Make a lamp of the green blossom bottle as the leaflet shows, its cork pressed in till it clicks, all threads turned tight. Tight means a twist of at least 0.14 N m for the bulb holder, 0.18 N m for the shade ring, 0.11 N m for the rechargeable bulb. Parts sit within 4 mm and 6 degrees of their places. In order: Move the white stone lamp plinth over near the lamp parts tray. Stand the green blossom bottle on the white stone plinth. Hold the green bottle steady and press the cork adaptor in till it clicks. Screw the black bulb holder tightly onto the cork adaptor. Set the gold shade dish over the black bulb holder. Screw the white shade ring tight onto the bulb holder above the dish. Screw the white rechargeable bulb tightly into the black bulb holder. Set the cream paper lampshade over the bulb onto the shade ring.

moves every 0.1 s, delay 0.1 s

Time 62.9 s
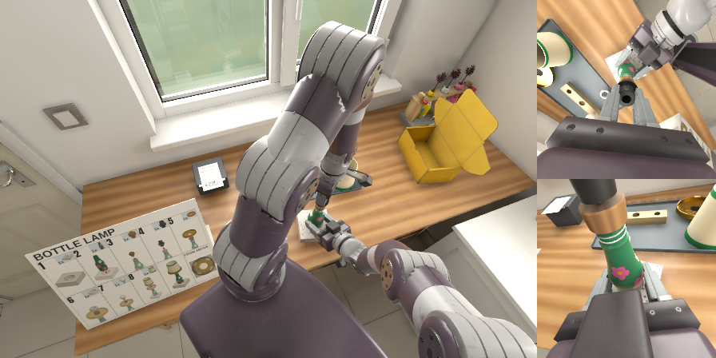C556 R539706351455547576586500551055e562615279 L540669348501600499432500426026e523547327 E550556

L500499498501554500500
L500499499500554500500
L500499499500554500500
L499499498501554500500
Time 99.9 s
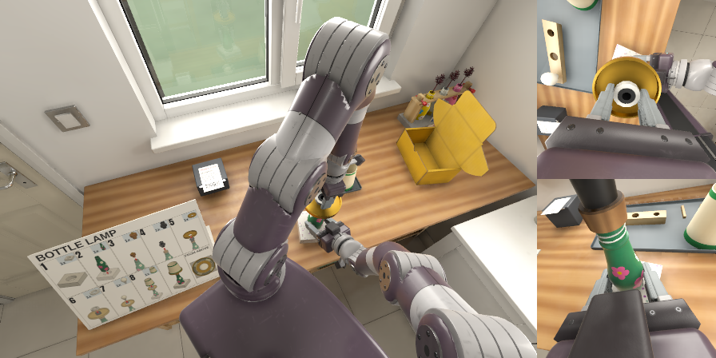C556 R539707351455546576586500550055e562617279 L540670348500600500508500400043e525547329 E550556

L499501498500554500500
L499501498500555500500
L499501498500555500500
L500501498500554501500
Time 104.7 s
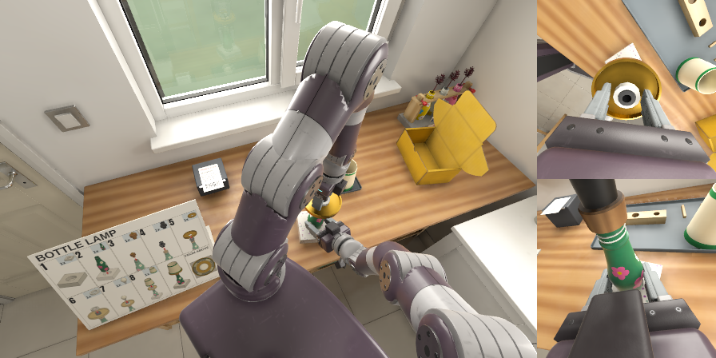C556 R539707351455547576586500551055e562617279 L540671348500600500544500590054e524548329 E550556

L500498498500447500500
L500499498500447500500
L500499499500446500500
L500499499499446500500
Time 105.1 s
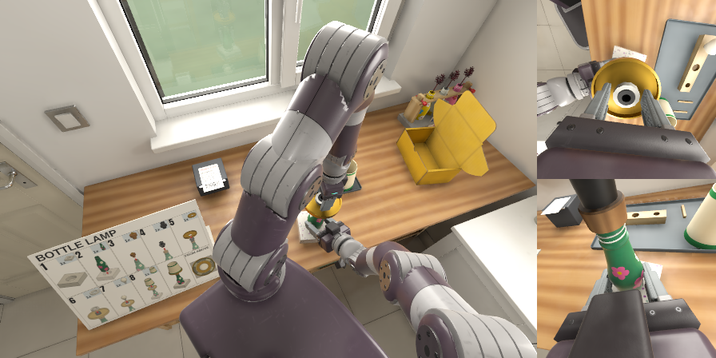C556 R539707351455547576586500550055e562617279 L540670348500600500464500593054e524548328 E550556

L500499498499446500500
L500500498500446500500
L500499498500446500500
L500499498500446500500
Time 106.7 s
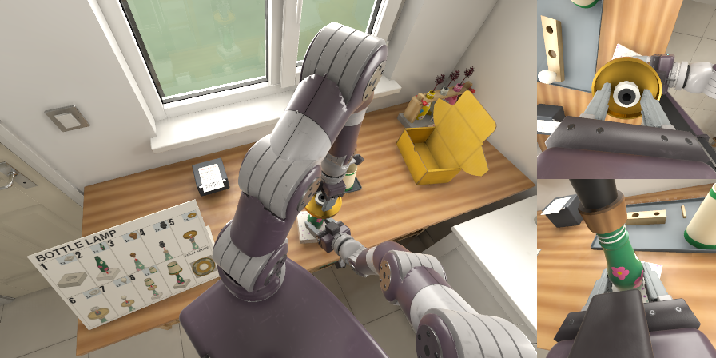C556 R539707351455547576586500551055e562617279 L540671348500600500553500415054e524548328 E550556

L500499498500484500500
L500499498501496500484
hold
hold
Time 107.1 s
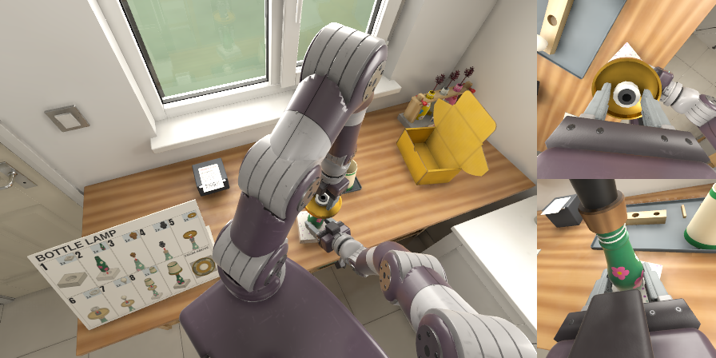C556 R539707351455547576586500551055e562617279 L540671348500600500564500423042e524548328 E550556

L500499499500500500500
hold
L499499499500500500494
hold
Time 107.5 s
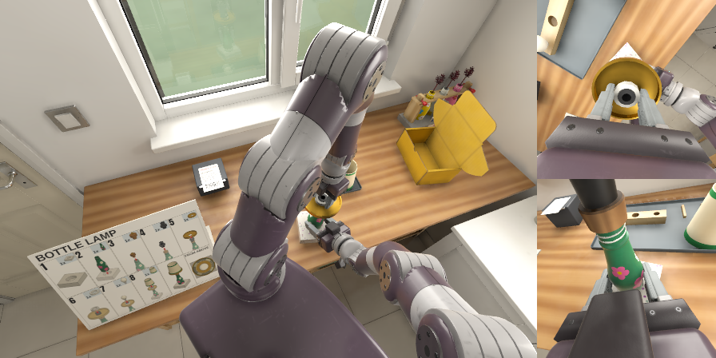C556 R539707351455547576586500551055e562617279 L540671348500600500564500424042e524548328 E550556

L500499498
hold
L500499498500506500500
L500499499500519500500
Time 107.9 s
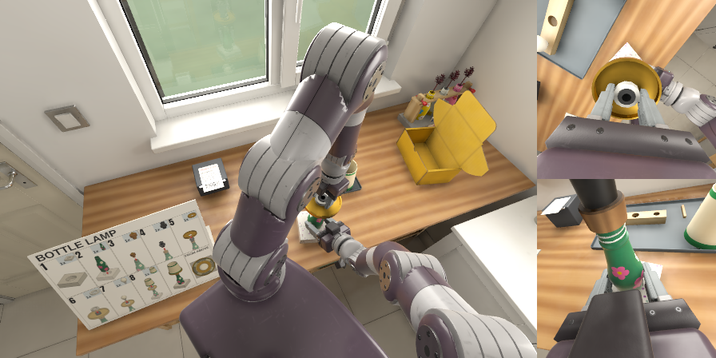C556 R539707351455547576586500550055e562617279 L540671348500600500558500419042e524548328 E550556

L499499499500533500500
L500499498500545500500
L500499498501551500500
L500499498501553500500
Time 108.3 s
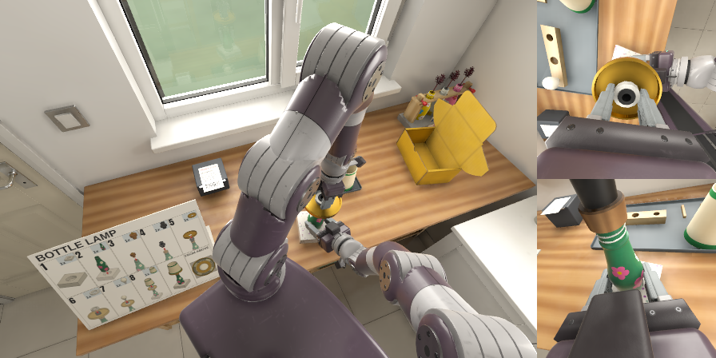C556 R539707351455547576586500550055e562617279 L540671348501600500493500400042e524548328 E550556

L499499498500554501500
L499499499500554501500
L500499499500554500500
L500499498500554500500
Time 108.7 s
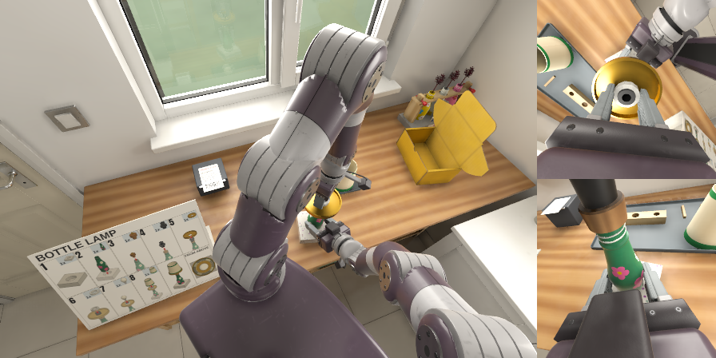C556 R539707351455547576586500550055e562617279 L540671348500600500429500430042e524549328 E550556

L500499498500554500500
L500499498500554500500
L499499498500554501500
L499499498501554501500
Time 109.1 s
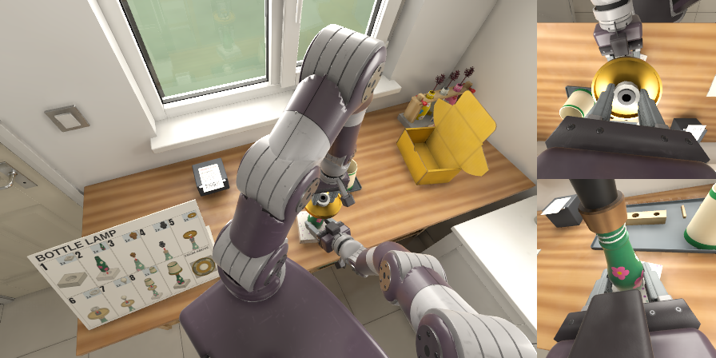C556 R539707351455547576586500551055e562617279 L540671348500600500400500505042e524549328 E550556

L499499498500554500500
L499499499500554501500
L499499499501554501500
L500499498501554500500
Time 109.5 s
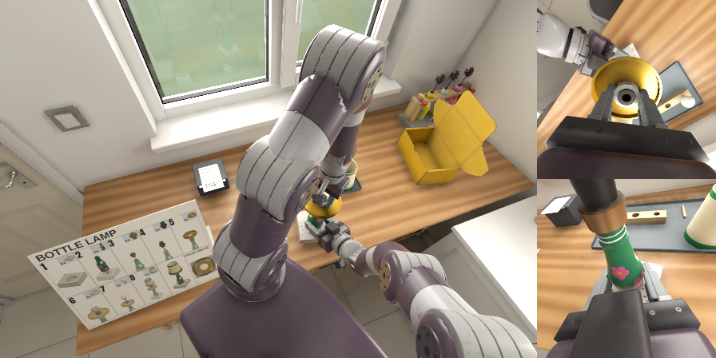C556 R539707351455547576586500551055e562617279 L540671348500600499444501583042e524549328 E550556

L500499498501554500500
L499499499501554501500
L499499499501553501500
L500499499501553500500
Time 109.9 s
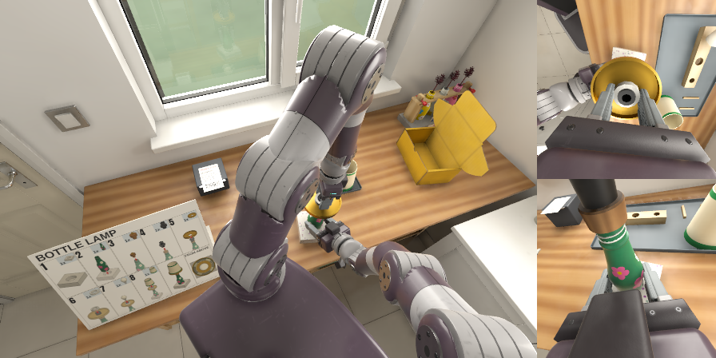C556 R539707351455547576586500551055e562617279 L540671348500600500513500599042e524549328 E550556

L500499499500554500500
L500499499501554500500
L499499499501554500500
L499499499501554500500
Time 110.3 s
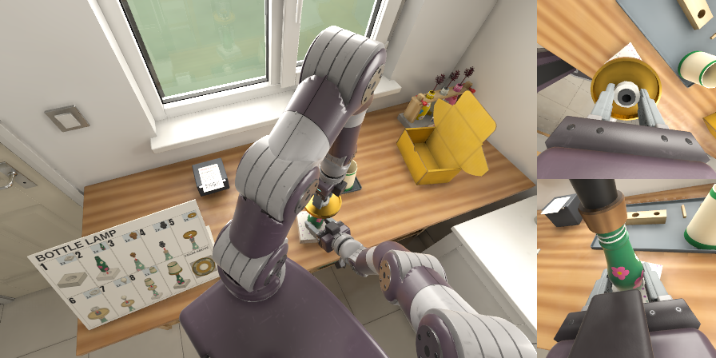C556 R539707351455547576586500551055e562617279 L540671348500600500582500558042e524549328 E550556

L500499499500554500500
L500499499500554500500
L500499498501551500500
L499499498501543500500
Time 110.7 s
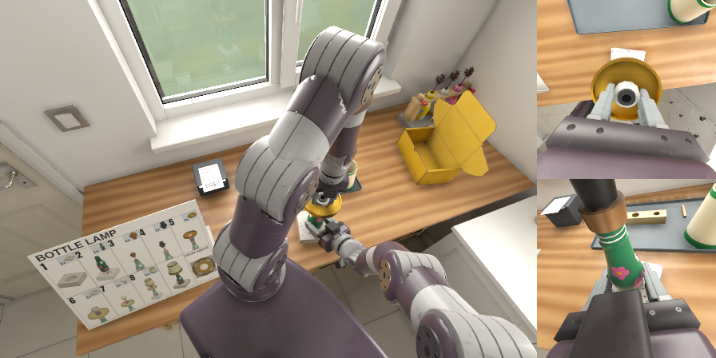C556 R539707351455547576586500551055e562617279 L540671348500600500598500480042e524549327 E550556

L499499498500531500500
L500499499500516500500
hold
hold
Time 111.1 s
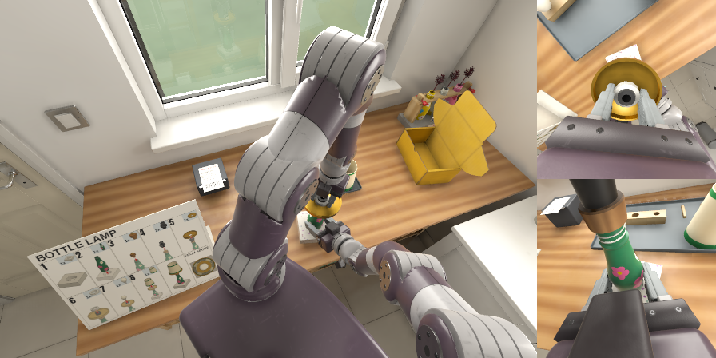C556 R539707351455547576586500550055e562617279 L540671348500600500588500453042e524549328 E550556

L499499498500500500511
hold
L500499499500499500500
L500499499500487500500
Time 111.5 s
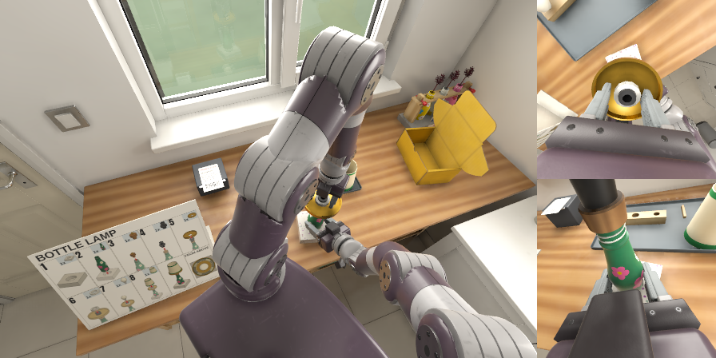C556 R539707351455547576586500550055e562617279 L540671348500600500590500456053e524549328 E550556

L500499498500473500500
L500499498501460500500
L500499498501451500500
L500499498500447500500
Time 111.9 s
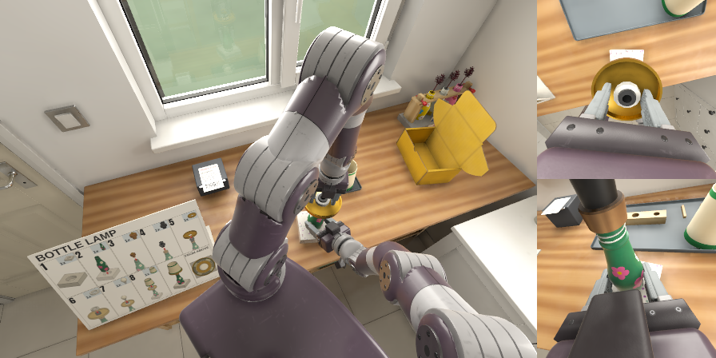C556 R539707351455547576586500551055e562617279 L540671348500600500600500508053e524549327 E550556

L500499499499446500500
L500499499500446500500
L500499499500446500500
L500499498500447500500
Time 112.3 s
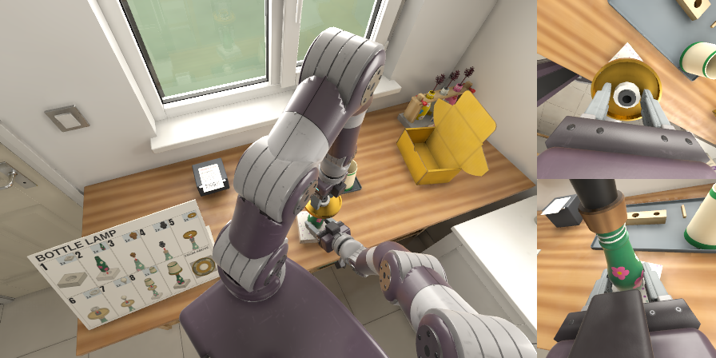C556 R539707351455547576586500551055e562617279 L540671348500600500561500579053e524549327 E550556

L500499498500447500500
L500499499500446500500
L500499499500446500500
L500499498500446500500
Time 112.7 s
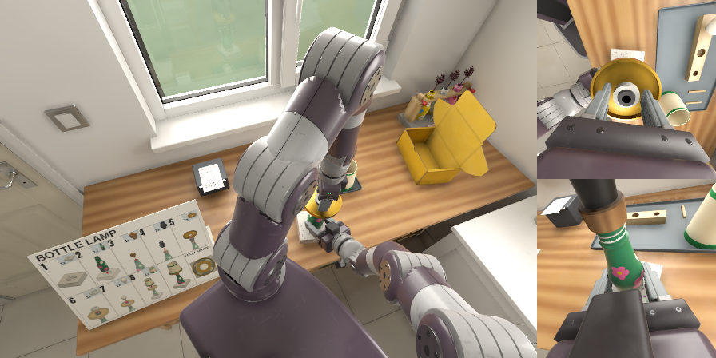C556 R539707351455547576586500551055e562617279 L540671348500600500474500596053e524549327 E550556

L500498498500446500500
L500498499500446500500
L500499499500446500500
L499500498500446499500
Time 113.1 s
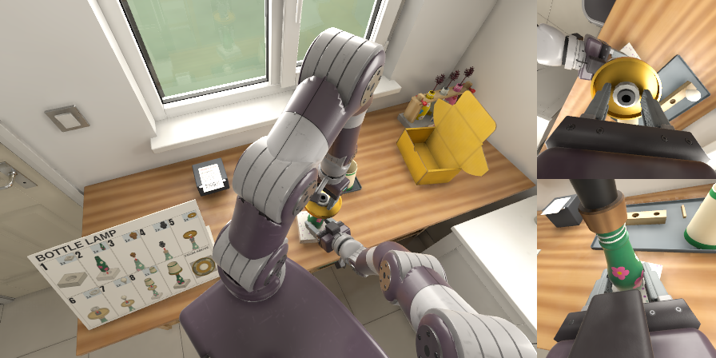C556 R539707351455547576586500551055e562617279 L540671348500600500416500555053e524549327 E550556

L499499498500446499500
L500499498500446500500
L500499499500447500500
L500499499500447500500
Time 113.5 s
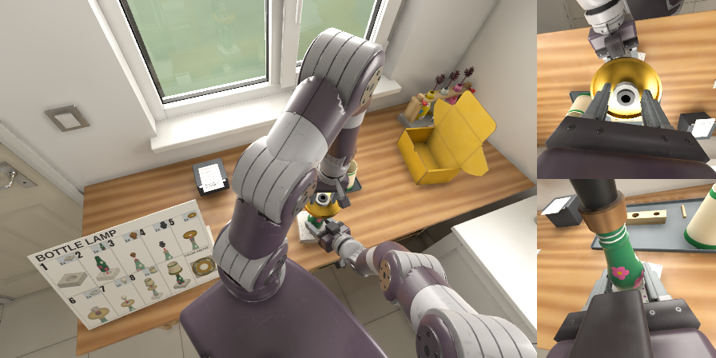C556 R539707351455547576586500550055e562617279 L540671348500600500403500476053e523549327 E550556

L500499498500446500500
L500499498500446500500
L500499498500446499500
L500499498500446499500
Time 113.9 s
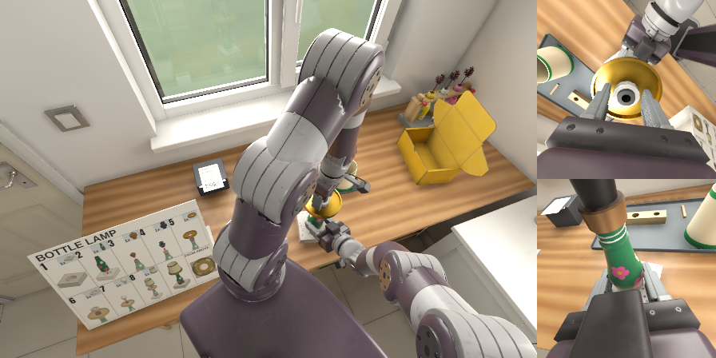C556 R539707351455547576586500551055e562617279 L540671348500600500452500412053e523549327 E550556

L500499499500446500500
L500499499500447500500
L500499498500447500500
L499499498500453500500
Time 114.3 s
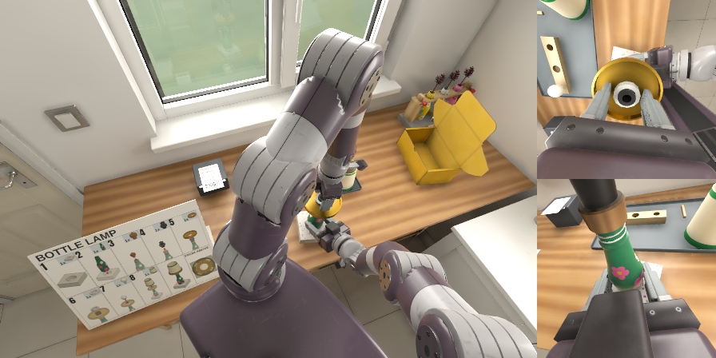C556 R539707351455547576586500551055e562617279 L540671348500600500540500408053e523549327 E550556

L500499498500461500500
L500499498500476500500
L500499499500491500485
hold
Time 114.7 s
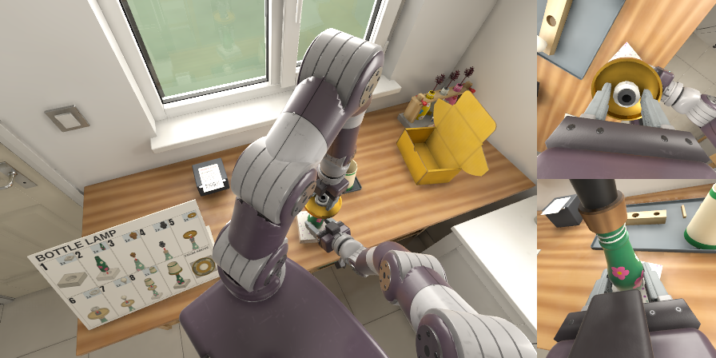C556 R539707351455547576586500551055e562617279 L540671348500600500565500424047e523550327 E550556

hold
hold
hold
L500499498501501500494
hold
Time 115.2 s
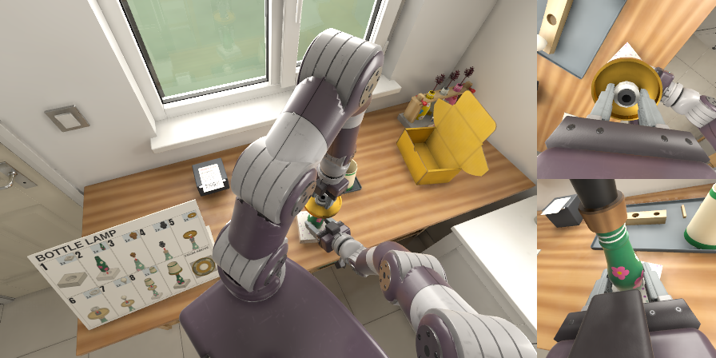C556 R539707351455547576586500550055e562617279 L540671348500600500565500424042e523549327 E550556

L500499498500500500500
hold
L499499499500501500500
L499499499500512500500
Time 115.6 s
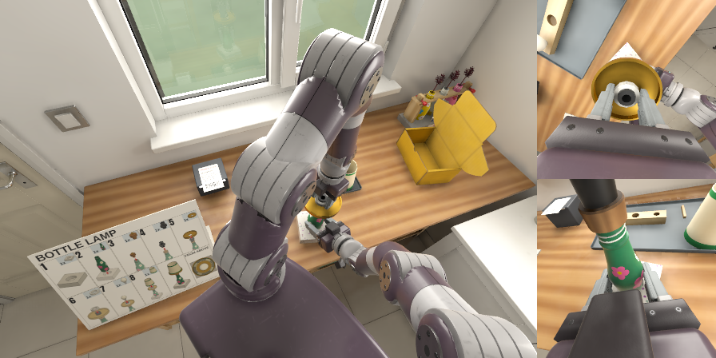C556 R539707351455547576586500551055e562617279 L540671348500600500562500422042e523549327 E550556

L500499498500527500500
L500499498501540501500
L500499498501549500500
L500499499500552500500
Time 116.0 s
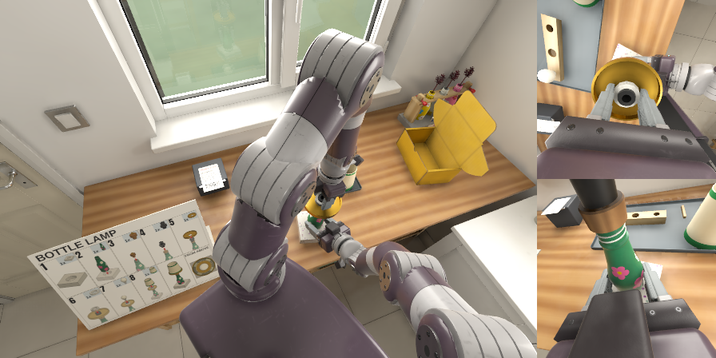C556 R539707351455546576586500551055e562617279 L540671348500600500503500400042e523549327 E550556

L499499499500554501500
L500499499500554500500
L500499498500554500500
L500499498501554500500
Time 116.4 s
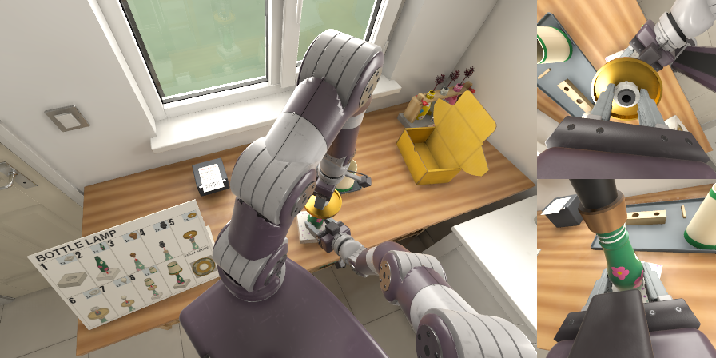C556 R539707351455547576586500551055e562617279 L540671348500600500436500423042e523550327 E550556

L500499498501554500500
L500499499500554500500
L500499499500554500500
L499499498500554500500
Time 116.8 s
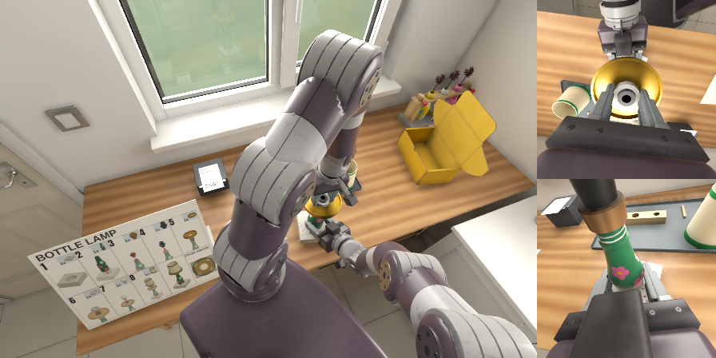C556 R539707351455547576586500551055e562617279 L540672348500600500400500505042e523550327 E550556

L499499498501554500500
L500499498501554500500
L500499499500554501500
L500499499500554501500
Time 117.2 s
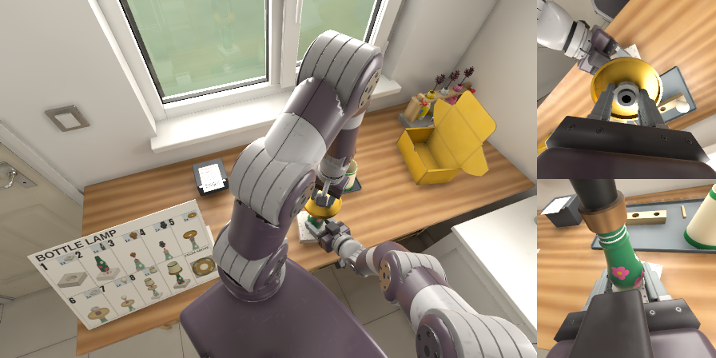C556 R539707351455547576586500551055e562617279 L540672348500600499436501577042e523550327 E550556

L499499498501554500500
L499499498501554500500
L499499499500554501500
L500499499500554501500
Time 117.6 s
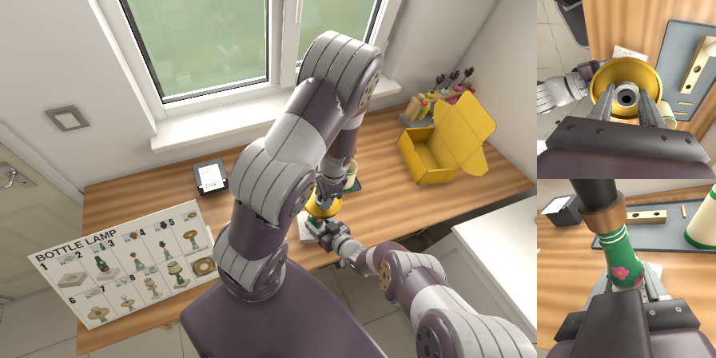C556 R539707351455547576586500551055e562617279 L540672348500600499503501600042e523550327 E550556

L500499499501554500500
L499499498501554500500
L499499498501554500500
L500499499500554500500
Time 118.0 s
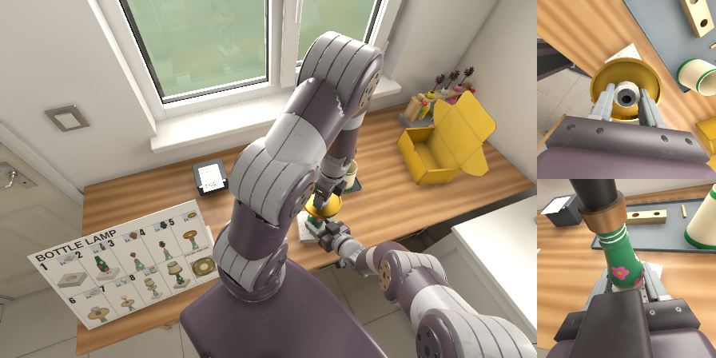C556 R539707351455547576586500551055e562617279 L540672348500600500582500557042e523550327 E550556

L500499499500554500500
L500499499501554500500
L499499498501553500500
L499499498500547500500
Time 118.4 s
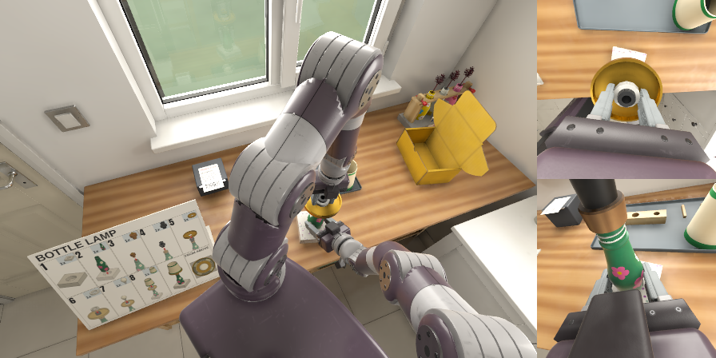C556 R539707351455547576586500551055e562617279 L540672348500600500599500489042e523550327 E550556

L499499499500539500500
L500499499500524500500
L500499499500509500500
hold
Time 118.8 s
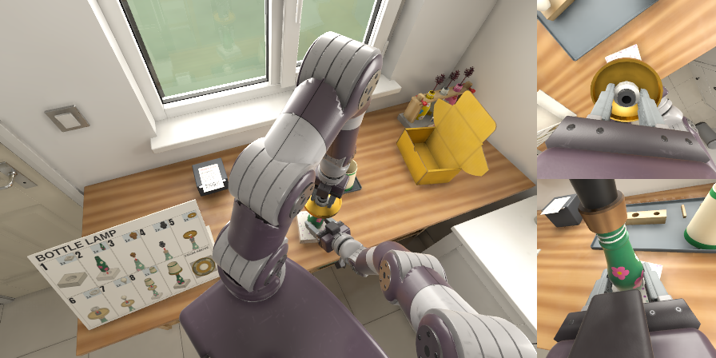C556 R539707351455547576586500550055e562617279 L540672348500600500588500452042e523550327 E550556

hold
L500499498501500500511
hold
hold
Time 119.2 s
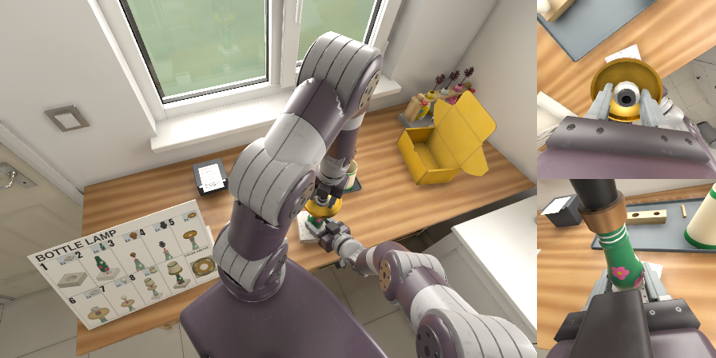C556 R539707351455547576586500551055e562617279 L540672348500600500588500452053e523550327 E550556

hold
L499499499500499500500
L499499499500489500500
L500499498500475500500
L500499498500463500500
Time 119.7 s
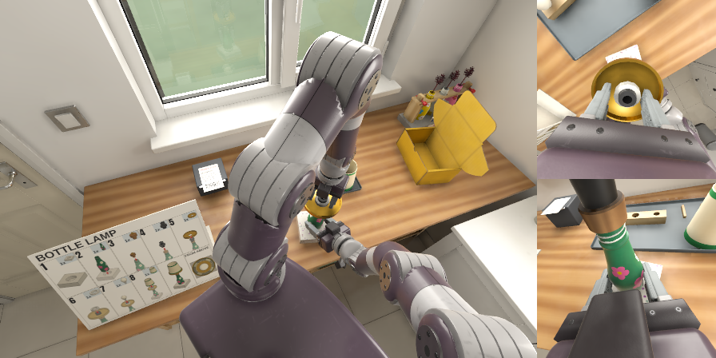C556 R539707351455547576586500551055e562617279 L540672348500600500593500463053e523550327 E550556

L500499499500454500500
L500499499500451500500
L500499498500450500500
L500499498500450500500
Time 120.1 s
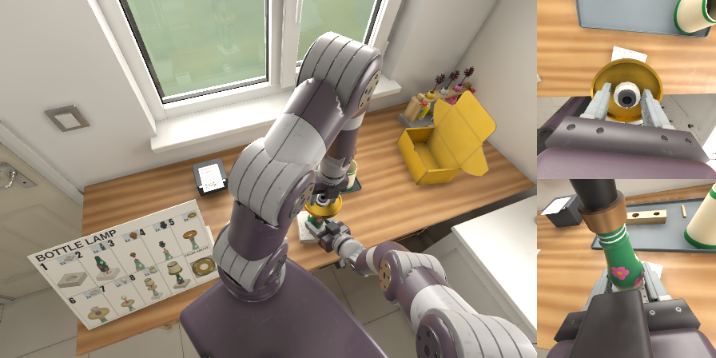C556 R539707351455547576586500551055e562617279 L540672348500600500595500531053e523550326 E550556

L500499498500450500500
L500499499500450500500
L500499499500450500500
L499499498500450500500
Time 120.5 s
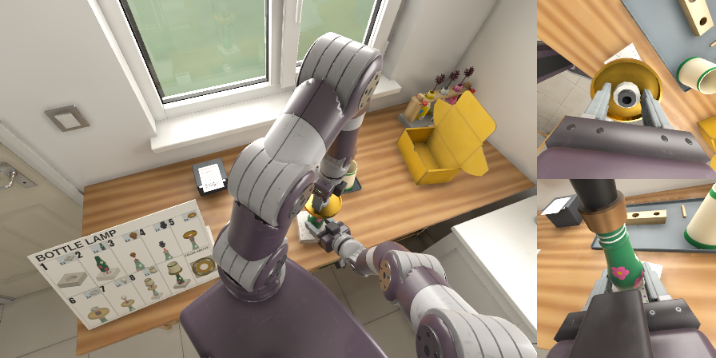C556 R539707351455547576586500551055e562617279 L540672348500600500546500589053e523551326 E550556

L500499498500450500500
L500499498500450500500
L500499498500450500500
L500499499500456499500
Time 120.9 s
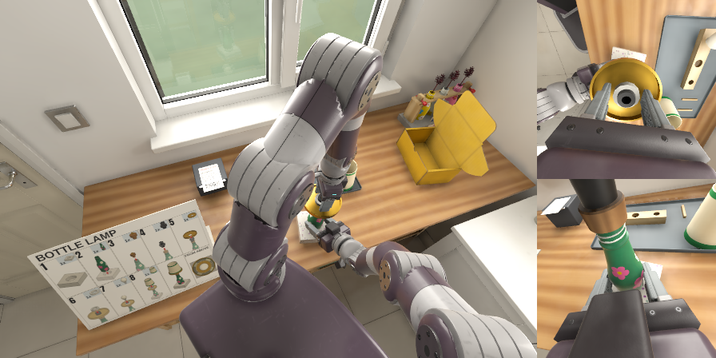C556 R539707351455547576586500551055e562617279 L540672348500600500463500593053e523551326 E550556

L500499499500464499500
L499499498500478500500
L500499498500492500485
hold
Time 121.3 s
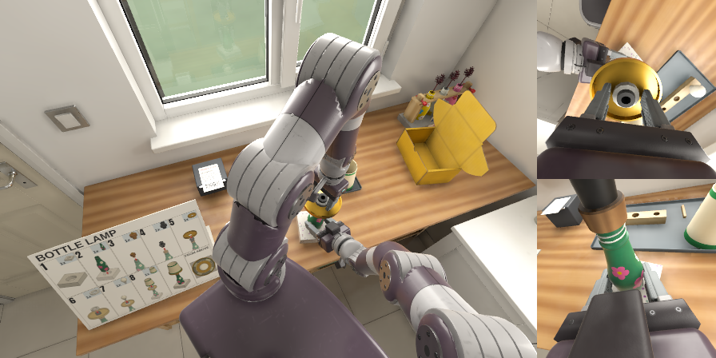C556 R539707351455547576586500551055e562617279 L540672348500600500432500574044e523551326 E550556

hold
hold
L500499498500500500493
L500499498500500500504
hold
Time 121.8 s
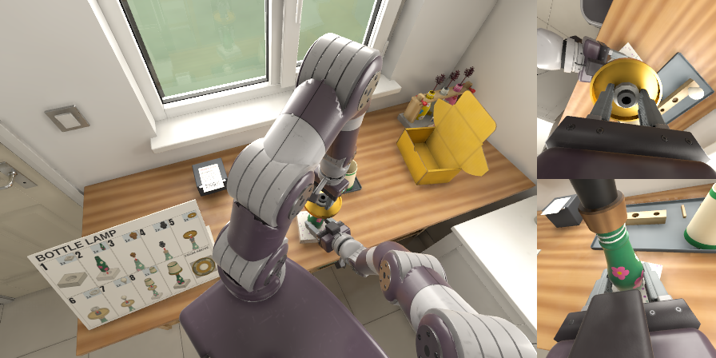C556 R539707351455547576586500550055e562617279 L540672348500600500433500574043e523551326 E550556

hold
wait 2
L500499499500514500500
L500499499500528500500
L500499498500538500500
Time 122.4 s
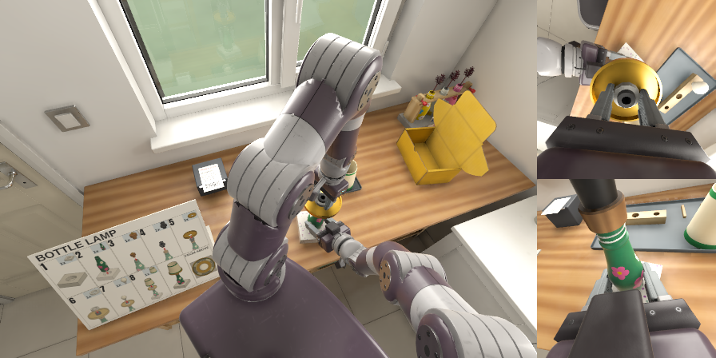C556 R539707351455547576586501550055e562617279 L540672348500600500450500586043e523551326 E550556

L500499498500545500500
L500499498500548500500
L500499498500547500500
L499499498500540500500
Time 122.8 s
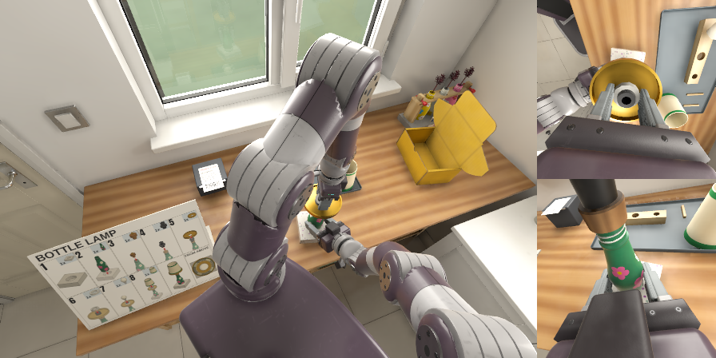C556 R539707351455546576586500550055e562617279 L540672348500600500525500597043e523551326 E550556

L499499498500533500500
L500499499500530501500
L500499499500530501500
L500499498500530500500
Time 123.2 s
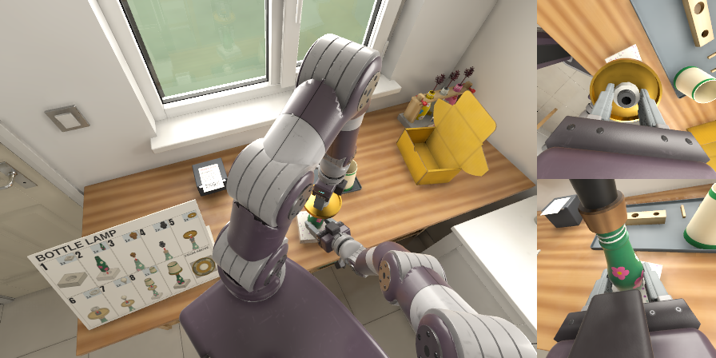C556 R539707351456546577587500549055e562617279 L540672348499600500560501580043e523551326 E550556

R500499499500499500500 L500499498500490500500
hold
R500499499
hold
